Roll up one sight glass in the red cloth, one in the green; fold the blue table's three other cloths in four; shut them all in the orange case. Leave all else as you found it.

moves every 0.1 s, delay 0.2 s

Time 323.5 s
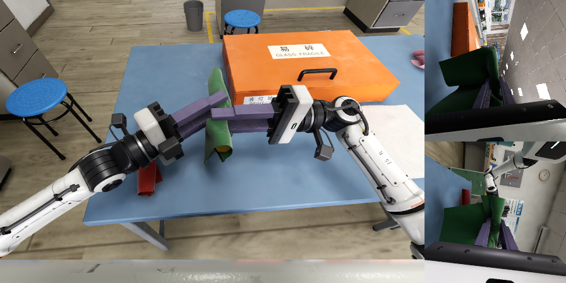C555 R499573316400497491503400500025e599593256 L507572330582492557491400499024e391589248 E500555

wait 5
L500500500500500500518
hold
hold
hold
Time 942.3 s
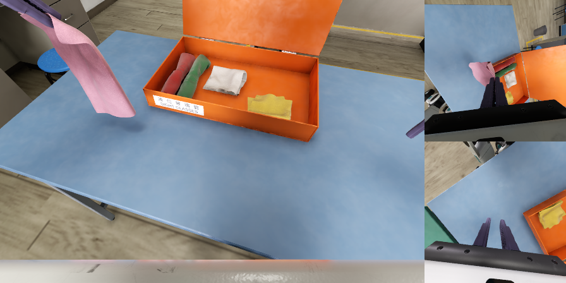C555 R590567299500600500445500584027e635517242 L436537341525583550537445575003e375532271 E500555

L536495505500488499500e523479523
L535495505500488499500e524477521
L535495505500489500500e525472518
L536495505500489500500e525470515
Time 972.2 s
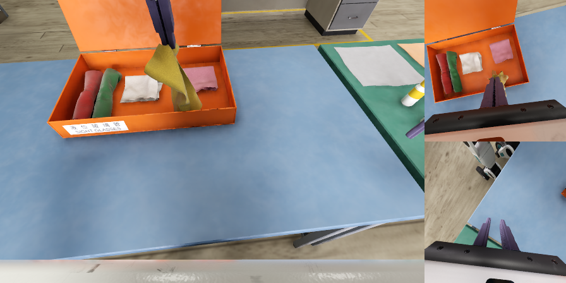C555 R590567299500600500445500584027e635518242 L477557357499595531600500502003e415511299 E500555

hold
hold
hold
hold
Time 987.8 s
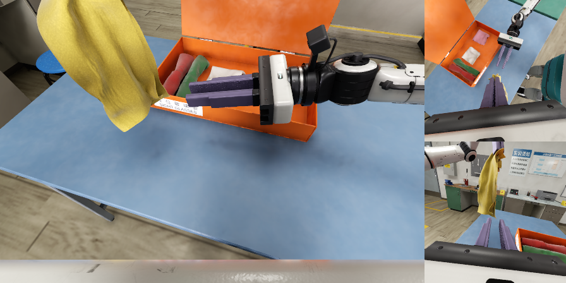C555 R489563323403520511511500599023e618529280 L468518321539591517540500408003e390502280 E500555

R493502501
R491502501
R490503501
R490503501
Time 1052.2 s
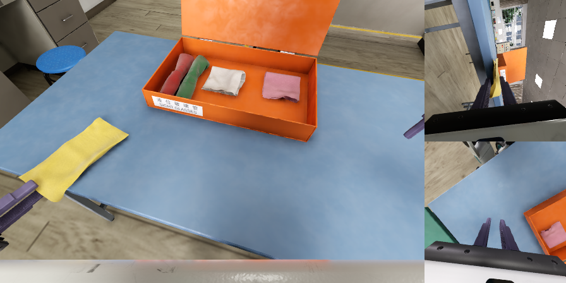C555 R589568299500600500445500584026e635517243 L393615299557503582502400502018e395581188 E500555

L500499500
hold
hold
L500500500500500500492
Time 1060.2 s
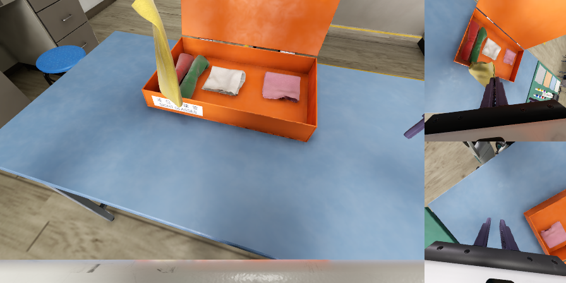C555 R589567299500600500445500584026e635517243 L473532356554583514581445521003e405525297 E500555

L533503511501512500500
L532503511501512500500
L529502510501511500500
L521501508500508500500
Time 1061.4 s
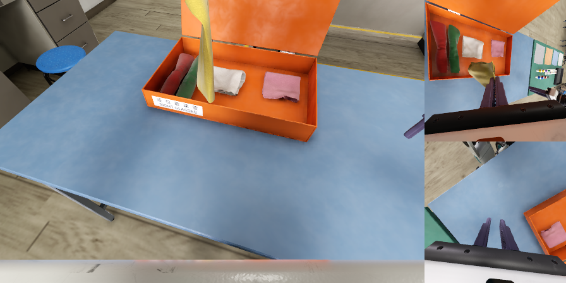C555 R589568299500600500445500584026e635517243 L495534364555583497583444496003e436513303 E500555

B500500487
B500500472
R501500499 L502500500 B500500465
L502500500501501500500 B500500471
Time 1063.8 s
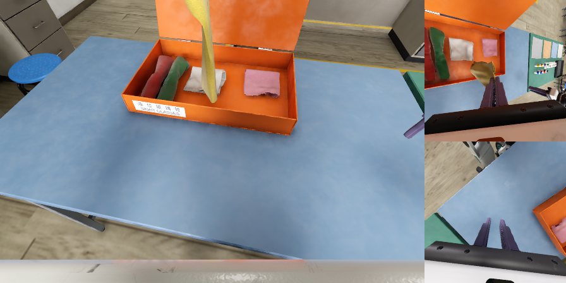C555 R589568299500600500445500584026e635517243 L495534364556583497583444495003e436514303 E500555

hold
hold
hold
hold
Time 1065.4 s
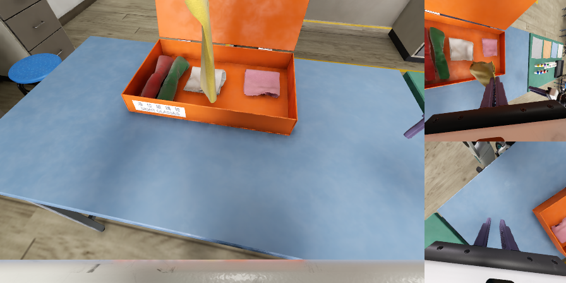C555 R589568299500600500445500584026e635517243 L495534364556583497583444495003e436514303 E500555

hold
L501503500
L502506501500501500500
L503511502500502499500
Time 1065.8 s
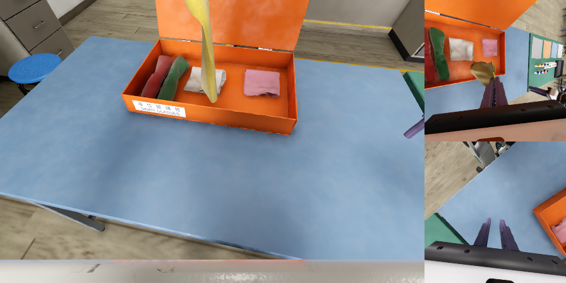C555 R589568299500600500445500584026e635517243 L495534364556583497583444495003e436514303 E500555

L505515502500502499500
L507518502500502499500
L508519502500502499500
L510519500500502499500
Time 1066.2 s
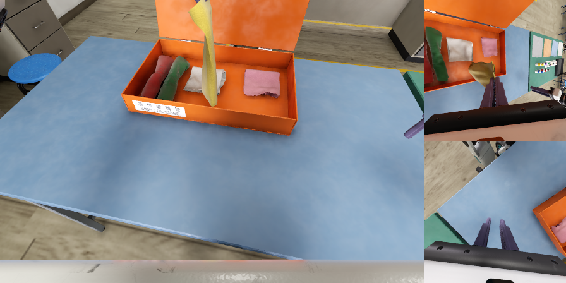C555 R589568299500600500445500584026e635517243 L497539364556582495582443493003e436516304 E500555

L511518499
L512516499
L513516499
L514515499
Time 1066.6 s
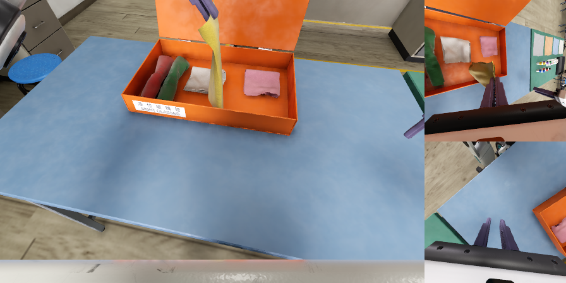C555 R589568299500600500445500584026e635517243 L502548364557582494581443491003e436522305 E500555

L515514498
L516512498500500499500
L517512498
L518511499
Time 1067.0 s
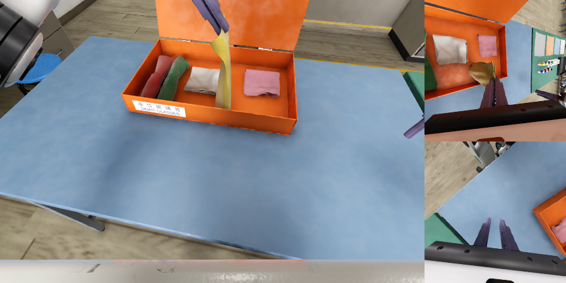C555 R589568299500600500445500584026e635517243 L509555364557582494581442491003e438527306 E500555

L519510498
L519510498500500499500
L518509498
L518508499500500499500
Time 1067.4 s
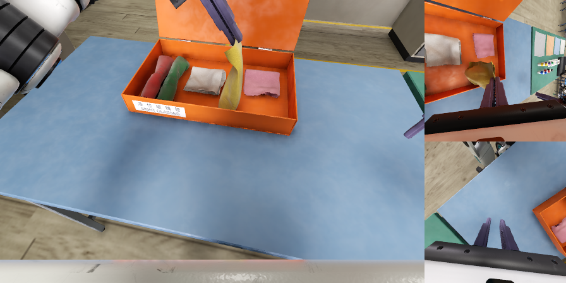C555 R589568299500600500445500584026e635517243 L516559363558581494581442491003e441529306 E500555

L518507498
L518506498500500499500
L518505499
L517505498
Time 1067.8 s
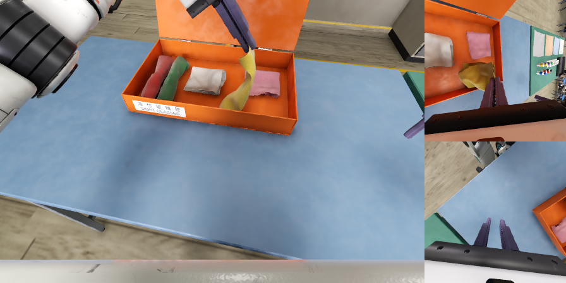C555 R589568299500600500445500584026e635517243 L524562362559581494580441491003e446531306 E500555

L516505498
L512504499500500499500
L507502500
L503500500
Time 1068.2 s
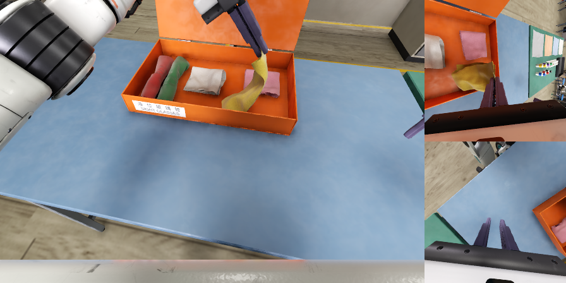C555 R589568299500600500445500584026e635517243 L531564361559580493580440491003e451531305 E500555

hold
hold
hold
hold
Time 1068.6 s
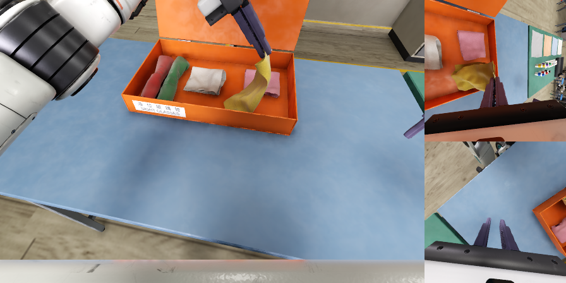C555 R589568299500600500445500584026e635517243 L532565361560580493579440491003e453531305 E500555

hold
hold
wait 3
L500498501
L500496501
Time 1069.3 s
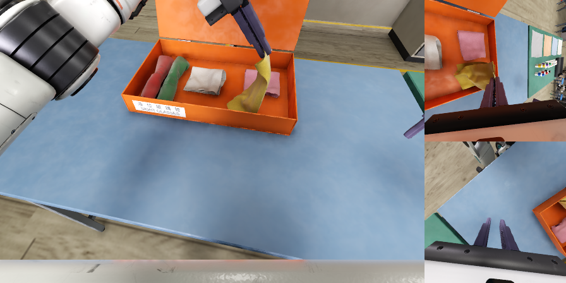C555 R589568299500600500445500584026e635517243 L532565361560580493579440491003e453531305 E500555

L501493502
L502491502
L503492502
L504495503
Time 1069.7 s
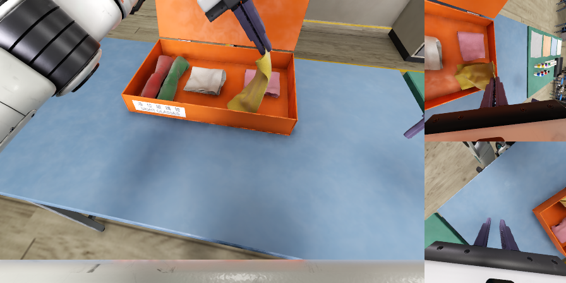C555 R589568299500600500445500584026e635517243 L533562362560580493579440491003e454529304 E500555

L506498502
L507500501
L507501501
L505501501
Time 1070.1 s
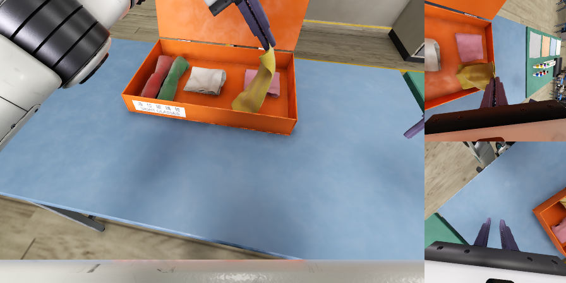C555 R589568299500600500445500584026e635517243 L535561363560580493579440491003e459525303 E500555

hold
hold
hold
hold
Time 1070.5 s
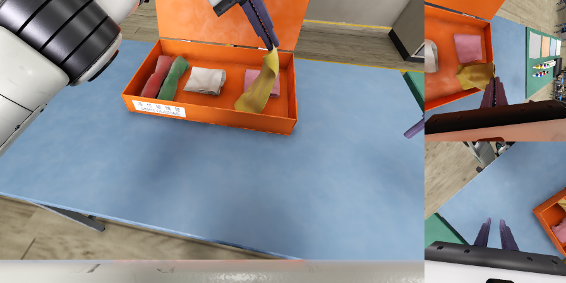C555 R589568299500600500445500584026e635517243 L536561363560580493579440491003e464523301 E500555

L501501499
L503504498
L505507497500499499500
L508510496500499498500
L509513496500500498500
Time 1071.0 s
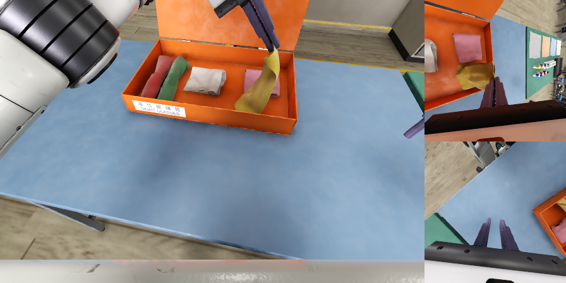C555 R589568299500600500445500584026e635517243 L537562362560580494579440491003e463524302 E500555

L511514496499500497500
L513516496499500497500
L513516497500500497500
L513517497500500497500
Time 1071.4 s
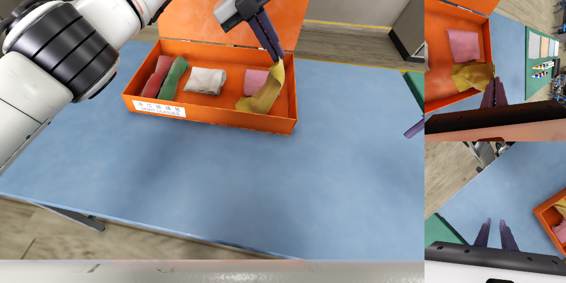C555 R589568299500600500445500584026e635517243 L542569360563577493577436493003e460532303 E500555

L513516497500500496500
L512516497500500496500
L511516498500500496500
L510516499500500496500
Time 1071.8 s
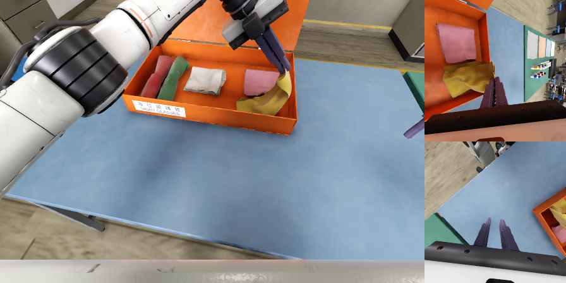C555 R589568299500600500445500584026e635517243 L547575359567574493574433492003e460536303 E500555

L508516498499500496500
L506515498499500496500
L504514499500500496500
L500515500500500497500
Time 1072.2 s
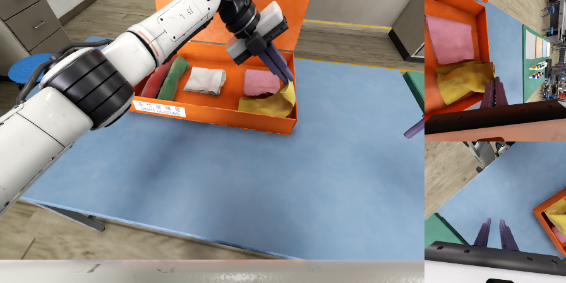C555 R589568299500600500445500584026e635517243 L551582358571570492570429493003e461542302 E500555

L497514500500500497500
L493513500
L490513500
L488512500
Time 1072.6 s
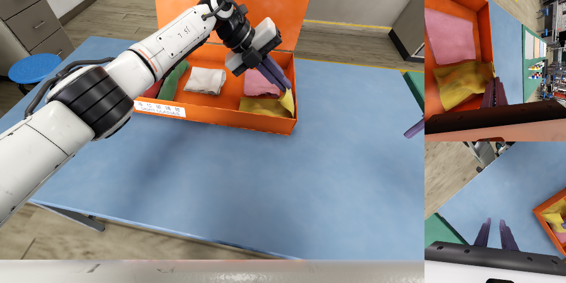C555 R589568299500600500445500584026e635517243 L551588358574567493567426493003e459548302 E500555

L486511500
L485509500500500501500
L484508500500500502500
L484507500500500502500
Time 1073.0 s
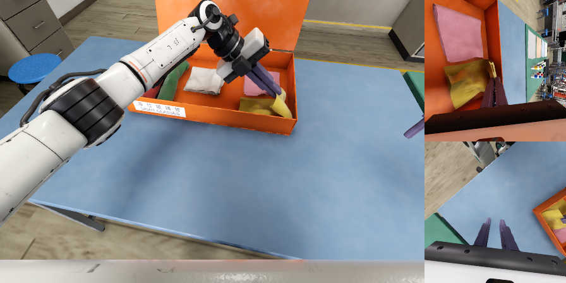C555 R589568299500600500445500584026e635517243 L545593358574567493567426493003e453553302 E500555

L485506500500501502500
L489505500
L493503500
hold
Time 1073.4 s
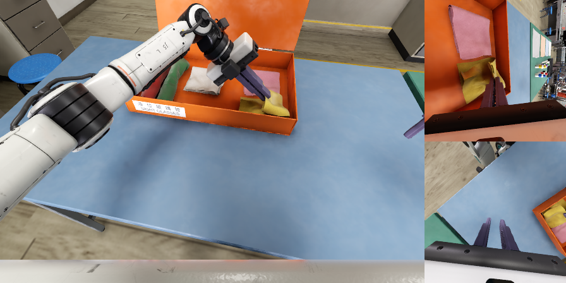C555 R589568299500600500445500584026e635517243 L539596358572569492569428493003e447555302 E500555

L499500500
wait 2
L496500500500500502500
L492501500500500503500e497501500
L487501500501500505500e495501500
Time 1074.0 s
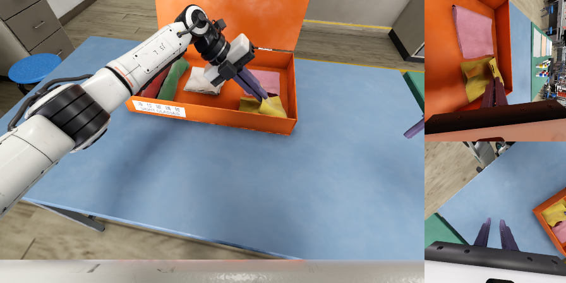C555 R589568299500600500445500584026e635517243 L538597358572569492569428493003e447555302 E500555

L483502499501501507500
L482503499501501508500
L483505500500500508500
L486506500500500508500
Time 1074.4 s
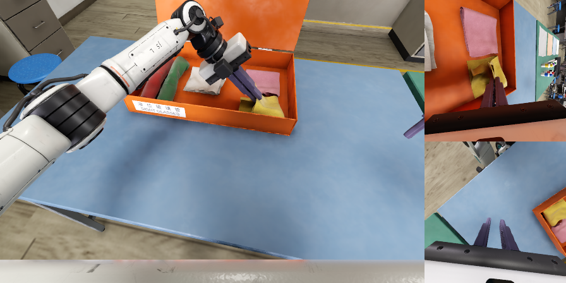C555 R589568299500600500445500584026e635517243 L531598358565576493575434491003e444555302 E500555

L488508500501500507500
L493509501501500506500
L498510501500500504500
L501509502500500503500
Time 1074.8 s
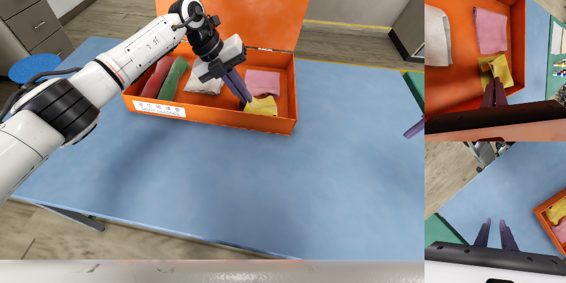C555 R589568299500600500445500584026e635517243 L526600358557582494581442491003e443553303 E500555

L501509502
L501509503501500502500
L501509503
L501506503
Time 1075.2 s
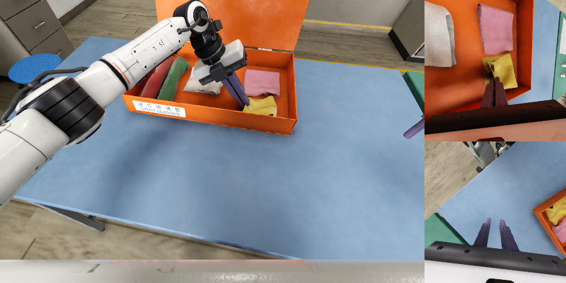C555 R589568299500600500445500584026e635517243 L526604359554584494584446491003e445553303 E500555

L501504502
hold
hold
hold
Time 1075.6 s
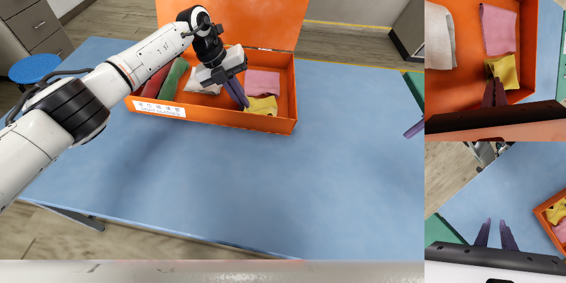C555 R589568299500600500445500584026e635517243 L526607360553585494584447490003e448553302 E500555

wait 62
L500500501500500500510
hold
L500500500
hold
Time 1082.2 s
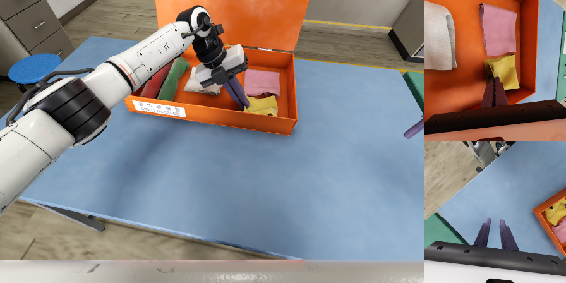C555 R589568299500600500445500584026e635517243 L526607360553585494584447491003e448553302 E500555

hold
hold
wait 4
L499497500
L497494500
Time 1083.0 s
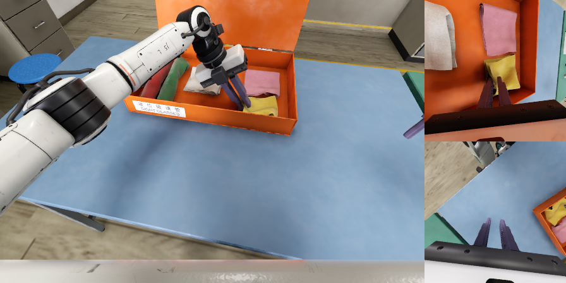C555 R589568299500600500445500584026e635517243 L526607360553585494584447491013e448553302 E500555

L494490501
L492487501
L492486501
L492486501
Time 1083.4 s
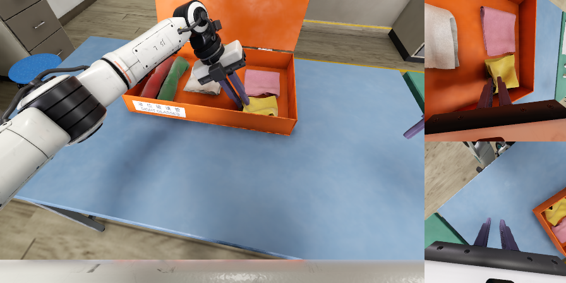C555 R589568299500600500445500584026e635517243 L524604361553585494584447491013e446552303 E500555

L491485501
L488482500
L485477501
L484473501
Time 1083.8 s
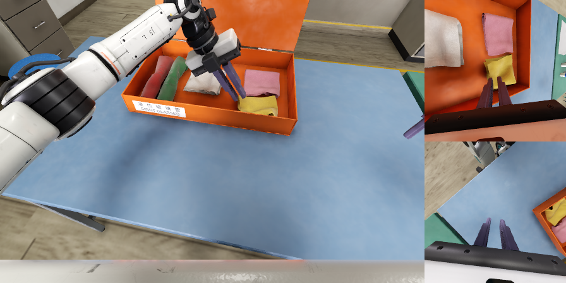C555 R589568299500600500445500584026e635517243 L520597361553585494584447490013e442550304 E500555

L482472501499501500500
L482473501
L485478501
L490484500
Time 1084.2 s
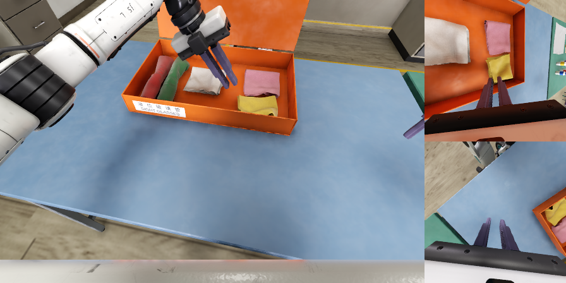C555 R589568299500600500445500584026e635517243 L513586361553585494584447490013e437545305 E500555

L495492500
hold
hold
hold
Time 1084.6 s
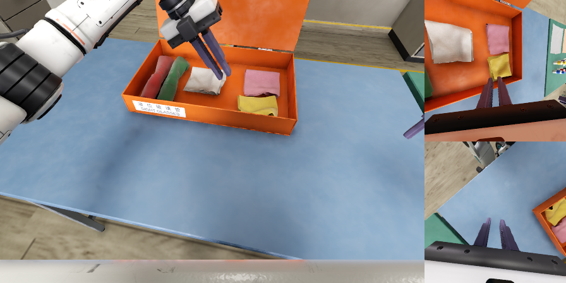C555 R589568299500600500445500584026e635517243 L509580362553585494584447490013e434542305 E500555

L504502498500500501500
L510505496
L518508493501500502500
L523510492501500504500
L526511490501500504500
